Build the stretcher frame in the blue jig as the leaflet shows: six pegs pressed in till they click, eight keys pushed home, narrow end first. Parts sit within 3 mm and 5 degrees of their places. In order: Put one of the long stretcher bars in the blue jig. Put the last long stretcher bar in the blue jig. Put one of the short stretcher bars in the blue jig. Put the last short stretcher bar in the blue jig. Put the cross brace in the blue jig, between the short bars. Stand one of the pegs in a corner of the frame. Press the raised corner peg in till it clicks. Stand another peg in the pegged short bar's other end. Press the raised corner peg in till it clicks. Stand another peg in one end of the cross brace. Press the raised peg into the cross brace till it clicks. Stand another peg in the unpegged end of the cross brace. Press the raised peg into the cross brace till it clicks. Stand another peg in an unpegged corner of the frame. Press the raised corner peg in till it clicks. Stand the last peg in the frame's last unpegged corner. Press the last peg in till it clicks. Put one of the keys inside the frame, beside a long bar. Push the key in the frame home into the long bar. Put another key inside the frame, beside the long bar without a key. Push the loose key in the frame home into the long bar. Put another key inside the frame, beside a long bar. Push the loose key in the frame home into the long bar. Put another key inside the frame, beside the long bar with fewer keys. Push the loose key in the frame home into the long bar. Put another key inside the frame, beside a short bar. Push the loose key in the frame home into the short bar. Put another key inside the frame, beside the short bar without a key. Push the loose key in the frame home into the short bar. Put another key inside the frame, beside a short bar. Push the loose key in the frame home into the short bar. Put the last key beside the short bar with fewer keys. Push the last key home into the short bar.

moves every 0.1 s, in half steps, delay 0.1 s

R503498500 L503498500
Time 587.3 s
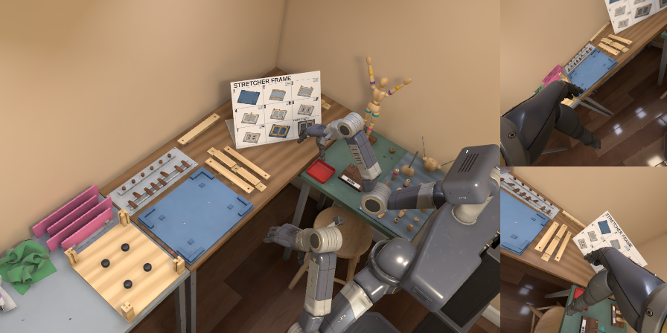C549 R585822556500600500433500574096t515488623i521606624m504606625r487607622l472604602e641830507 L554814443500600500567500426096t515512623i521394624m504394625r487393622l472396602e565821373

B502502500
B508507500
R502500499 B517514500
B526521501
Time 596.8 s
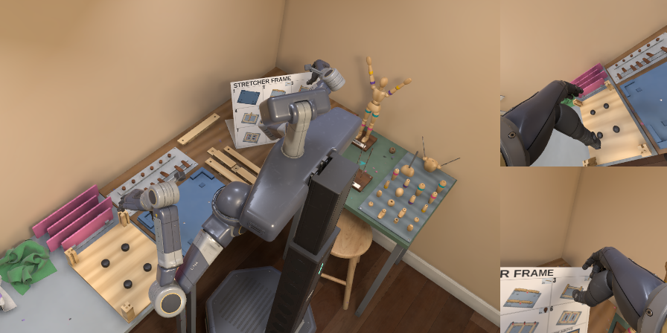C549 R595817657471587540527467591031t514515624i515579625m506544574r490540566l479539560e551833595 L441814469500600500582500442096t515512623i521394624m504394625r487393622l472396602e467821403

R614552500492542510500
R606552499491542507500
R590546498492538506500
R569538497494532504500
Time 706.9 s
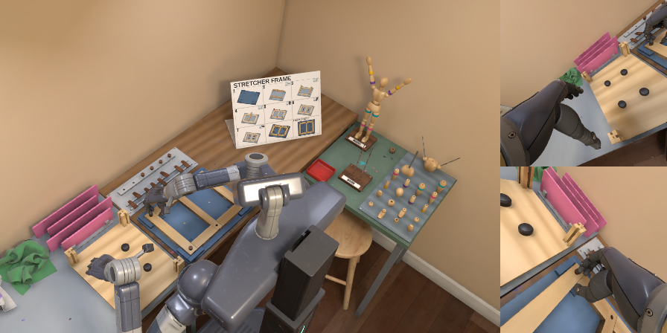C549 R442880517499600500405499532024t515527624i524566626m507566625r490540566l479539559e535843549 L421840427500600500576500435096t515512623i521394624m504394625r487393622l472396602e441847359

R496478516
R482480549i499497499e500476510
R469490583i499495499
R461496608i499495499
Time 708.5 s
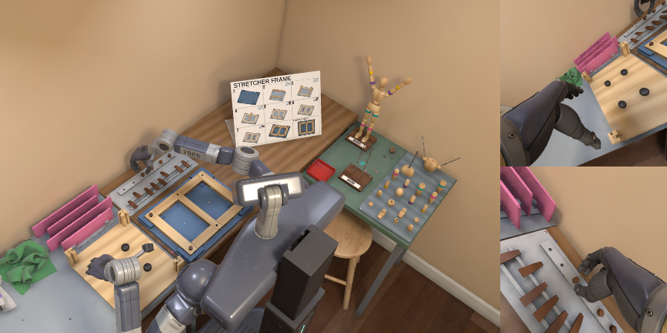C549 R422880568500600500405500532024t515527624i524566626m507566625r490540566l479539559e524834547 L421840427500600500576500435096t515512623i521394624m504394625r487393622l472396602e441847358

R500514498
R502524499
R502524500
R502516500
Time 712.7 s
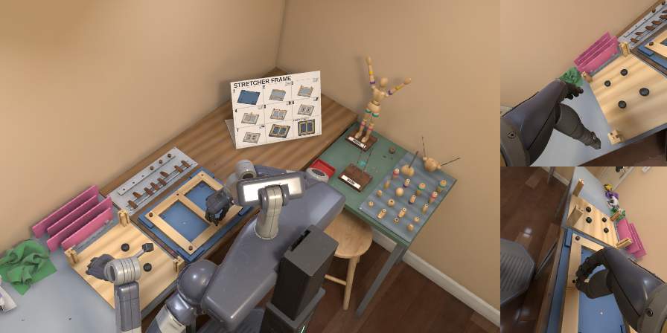C549 R500876509501600500413501451006t515535624i524554625m506558625r489542556l478542551e592852540 L421840427500600500576500435096t515512623i521394624m504394625r487393622l472396602e441847359

hold
R500500500
R500502500
hold
hold
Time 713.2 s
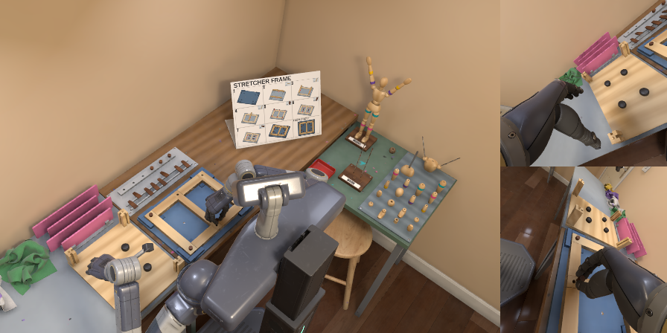C549 R500876509501600500413501451006t515535624i524554625m506558625r489542556l478542551e591852540 L421840427500600500576500435096t515512623i521394624m504394625r487393622l472396602e441847359

hold
R504508499502500507500
R505516497505500512500
R505516497504500507500
R502512499503500503500
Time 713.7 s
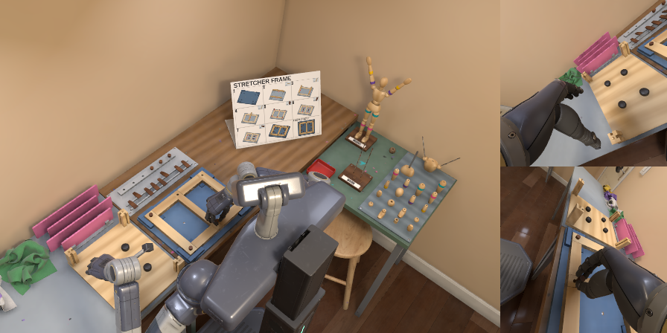C549 R500878509496600502413498451006t515535624i524554625m506558625r489542556l478542551e595854536 L421840427500600500576500435096t515512623i521394624m504394625r487393622l472396602e441847359

R502512500
R502510499
R502506499
hold
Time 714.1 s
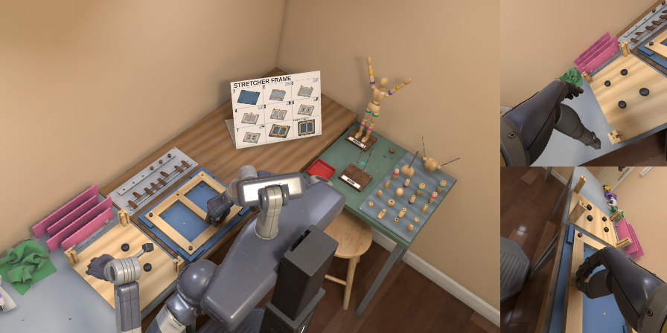C549 R501881509495600503413497451006t515535624i524554625m506558625r489542556l478542551e596856534 L421840427500600500576500435096t515512623i521394624m504394625r487393622l472396602e441847359

hold
Rt500505498i499498499m500497498
Rt501500500i500499500m500499500
Rt500499500i500502500m500501500
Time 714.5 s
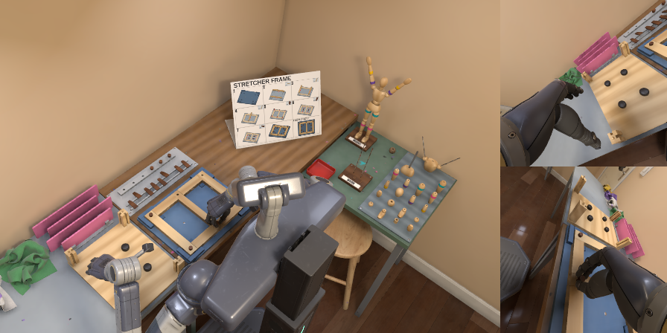C549 R501881509495600503413497451006t515535624i524554625m506558625r489542556l478542551e596856534 L421840427500600500576500435096t515512623i521394624m504394625r487393622l472396602e441847359

Rt500498500i500503500m500503500
Rt500497500i500504500m500504500
R500500500t500492500i501511500m500508500r500499502l500499501
Rt500494500i500509500m500506500r501497503l500500503
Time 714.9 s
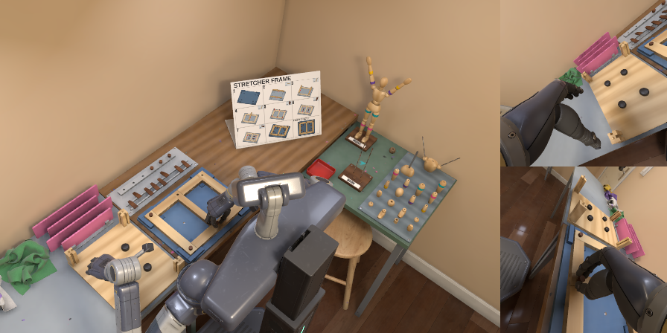C549 R501881509495600503413497451012t515532624i524557625m506561625r489542556l478542551e596856534 L421840427500600500576500435096t515512623i521394624m504394625r487393622l472396602e441847359

Rt500497500r500498506l500499503
Ri499502500r500499504l501498506
Rr500500503
R502490499r500500502l500500503
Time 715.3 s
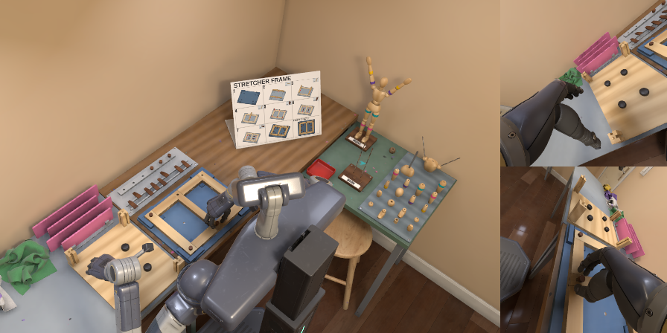C549 R500881509495600503413497451024t515527624i524566625m507567625r490540561l478540555e596856534 L421840427500600500576500435096t515512623i521394624m504394625r487393622l472396602e441847359

R502474499r500500502l500500502
R505474505499500498500r500500502
R512486517495500495500r500500502
R515500522494502492500r500500502l501500501
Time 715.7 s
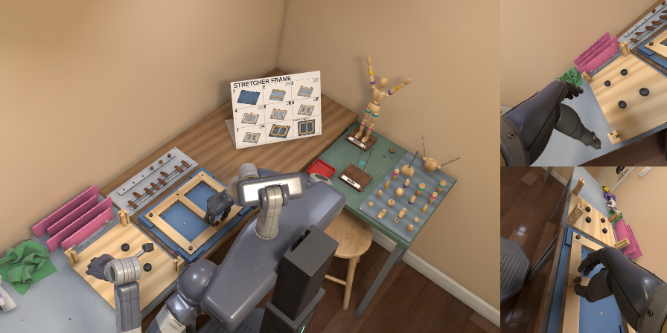C549 R501877509496600503413498451024t515527625i524566625m507567625r490540564l478539559e595854536 L421840427500600500576500435096t515512623i521394624m504394625r487393622l472396602e441847359

R514508520
R507512512499500498500
R503514503
R502518500
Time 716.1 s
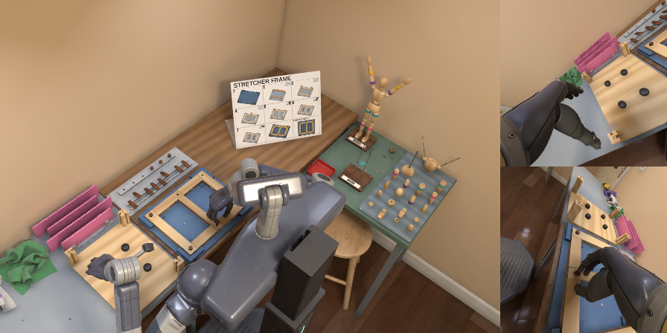C549 R503878513499600499412499452024t515527625i524566625m507567625r490540566l479539560e597853535 L422840427500600500576500435096t515512623i521394624m504394625r487393622l472396602e441847359

R502518500500500498500
R502522500
R504526501i500501501
R503524503
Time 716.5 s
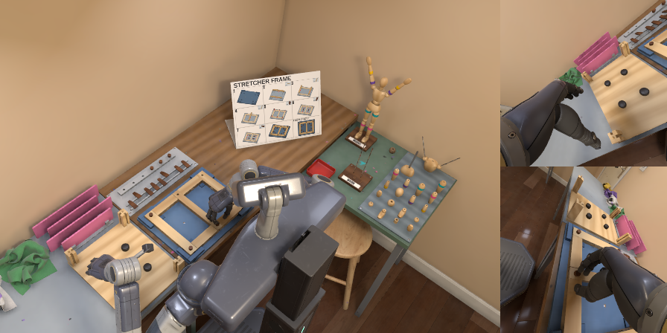C549 R503880512499600499413499452025t515527625i524568625m507567625r490540566l479539560e597854534 L421840426500600500576500435096t515512623i521394624m504394625r487393622l472396602e441847359

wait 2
Ri499498501
hold
R507510506
R508500508
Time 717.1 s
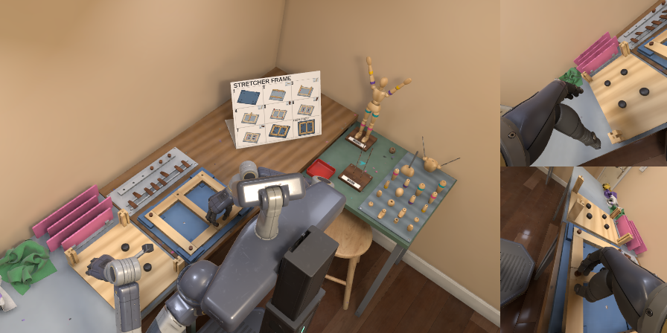C549 R502881512499600498413498452025t515527625i524567625m507567625r490540566l479539560e597855534 L421840426500600500576500435096t515512623i521394624m504394625r487393622l472396602e441847359

R504490509
R495480511502504499500i499495499
R476480523502510500500i500497499e474482529
R445488546502518500500i501500499e455482540
